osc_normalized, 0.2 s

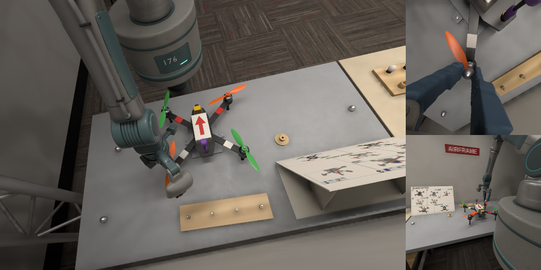R 546 -190 115, 0 0 -100, 96 27 0, 21. Base. Camera 790 -118 684, -45 10 -89, 45 89 -12

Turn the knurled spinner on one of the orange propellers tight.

[0.000, -0.030, 0.000, -0.001, -0.001, -0.718, 0.99, 0.000, 0.000, 0.000]
